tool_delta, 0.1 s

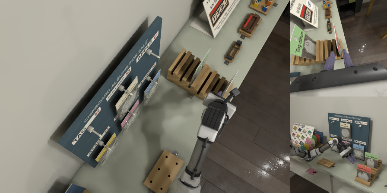R 307 979 393, 40 68 61, 84 0 -55, 25. Base. Camera 1162, 0 93 37, 100 0 0

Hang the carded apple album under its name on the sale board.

R500499512500501500503 B500500500
